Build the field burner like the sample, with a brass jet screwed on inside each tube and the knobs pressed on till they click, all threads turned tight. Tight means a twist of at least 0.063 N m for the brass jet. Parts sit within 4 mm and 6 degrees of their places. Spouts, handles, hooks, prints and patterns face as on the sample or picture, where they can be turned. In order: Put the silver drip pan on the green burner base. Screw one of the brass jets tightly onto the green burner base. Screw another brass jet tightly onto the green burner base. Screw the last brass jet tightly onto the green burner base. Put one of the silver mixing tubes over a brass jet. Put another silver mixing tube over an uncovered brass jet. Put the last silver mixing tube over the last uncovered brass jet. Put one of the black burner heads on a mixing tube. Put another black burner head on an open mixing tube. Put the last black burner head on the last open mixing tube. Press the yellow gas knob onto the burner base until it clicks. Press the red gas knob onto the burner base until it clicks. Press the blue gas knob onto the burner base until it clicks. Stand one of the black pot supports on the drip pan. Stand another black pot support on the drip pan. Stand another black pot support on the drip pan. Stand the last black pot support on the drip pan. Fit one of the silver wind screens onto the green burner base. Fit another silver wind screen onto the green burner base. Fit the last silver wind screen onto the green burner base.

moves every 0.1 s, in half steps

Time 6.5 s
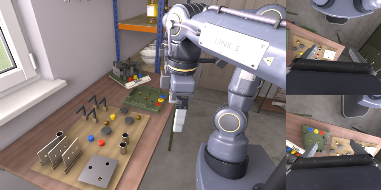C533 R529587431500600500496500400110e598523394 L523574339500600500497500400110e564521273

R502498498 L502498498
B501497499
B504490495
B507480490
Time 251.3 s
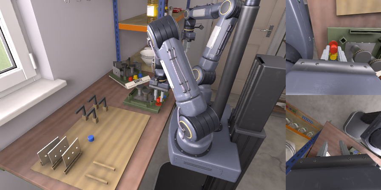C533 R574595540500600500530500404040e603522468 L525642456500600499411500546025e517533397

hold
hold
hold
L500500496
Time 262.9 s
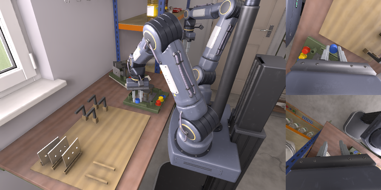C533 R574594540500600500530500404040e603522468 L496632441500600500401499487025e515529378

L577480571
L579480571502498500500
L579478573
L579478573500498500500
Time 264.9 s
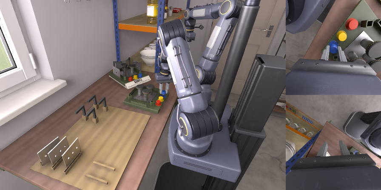C533 R574594540500600500530500404040e603522468 L534642477500600500401500483025e527538413

hold
hold
hold
hold
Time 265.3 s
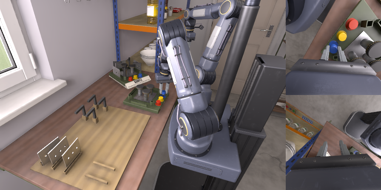C533 R574595540500600500530500404040e603522468 L534642477500600500401500483025e528538413

L500498496
hold
hold
hold
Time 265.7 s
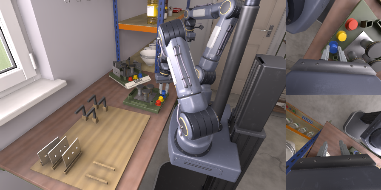C533 R574594540500600500530500404040e603522468 L534642477500600500401500483025e527538413

L500502498
L500506498
L500510498
L500510496
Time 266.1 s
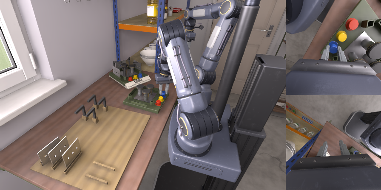C533 R574595540500600500530500404040e603522468 L534644477500600500401500483025e527538414

L500512496
L502512498
L502512498
L500508498
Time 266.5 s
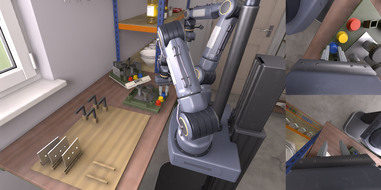C533 R574595540500600500530500404040e603522468 L534646477500600500401500483025e527539415

L500504498
hold
hold
L502502498
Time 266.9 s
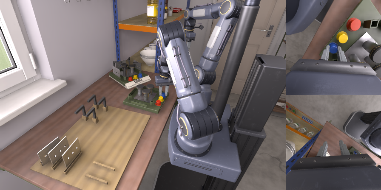C533 R574594540500600500530500404040e603522468 L534647477500600500401500483025e527539415

L502508498
L502514498
L500520498
L500524496
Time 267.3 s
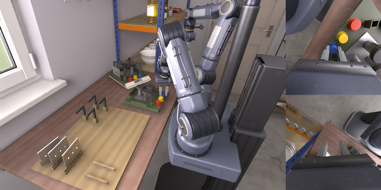C533 R574594540500600500530500404040e603522468 L534647477500600500401500483025e527540416

L500526496
hold
L500526496
L500526496
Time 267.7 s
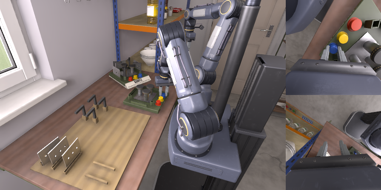C533 R574595539500600500530500404040e603522468 L534647477500600501401500483026e527540416

hold
hold
hold
L500506498
